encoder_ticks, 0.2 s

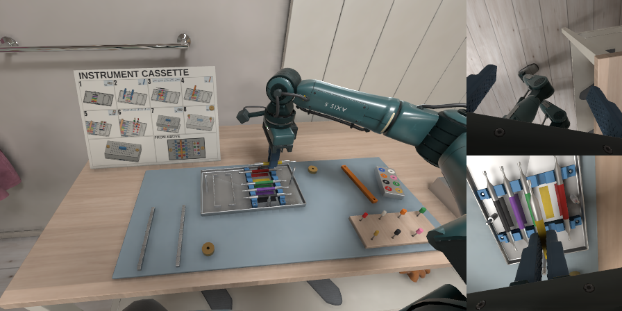R joints 75 53 -74 97 -98 96 -34, 481 -284 918, -1 0 -100, 97 -25 -1, 8. L joints 114 101 -102 127 -87 102 -101, 287 423 982, 0 1 -100, 79 -62 0, 110. Torso joints 372. Base. Camera 109 -29 1309, 71 -27 -65, -35 -94 0
2904,2656,1209,3146,932,3136,1663,8,3347,3195,884,3495,1056,3207,897,110,372,0,0,2048

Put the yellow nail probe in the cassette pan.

2876,2613,1193,3109,899,3094,1662,0,3347,3196,884,3496,1056,3207,897,110,372,0,0,2048
